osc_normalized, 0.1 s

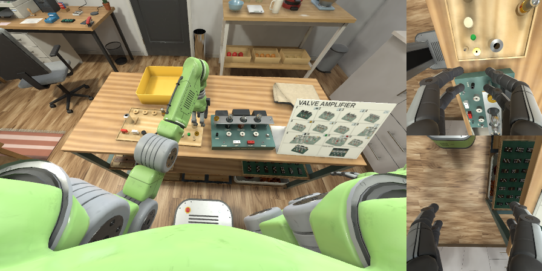R 217 -594 868, 0 0 -100, 100 3 0, 126, tips 18 -74 147, 18 74 147, -18 74 147, -18 -74 147. L 519 30 933, -9 -7 -99, 98 -16 -8, 39, tips 19 27 147, 18 -27 146, -18 -27 147, -18 27 147. Base. Camera 101 1 1476, 52 2 -86, 4 -100 0

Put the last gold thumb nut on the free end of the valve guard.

[0.000, 0.000, 0.000, 0.000, 0.000, 0.000, -1.00, 0.000, 0.000, 0.000, 0.000, 0.000, 0.000, 0.000, 0.000, 0.000, 0.000, 0.000, 0.000, -0.008, 0.010, -0.026, -0.018, -0.001, -0.110, 0.38, 0.000, 0.000, 0.000, 0.000, 0.000, 0.000, 0.000, 0.000, 0.000, 0.000, 0.000, 0.000, 0.000, 0.000, 0.000]
